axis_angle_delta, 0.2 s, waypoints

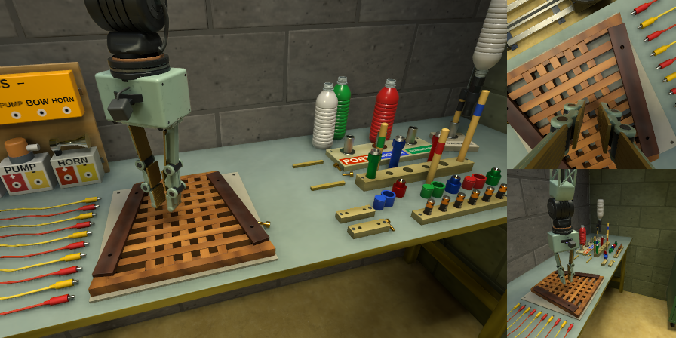R 671 -315 89, 0 1 -100, 58 81 1, 24. Base. Camera 152 -356 429, 84 -23 -50, -27 -96 -2

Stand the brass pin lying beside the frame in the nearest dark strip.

position: -1.0 -3.9 0.0; rotation: -0.05 0.01 -1.00 9.0
base: 0.0 0.0 0.0
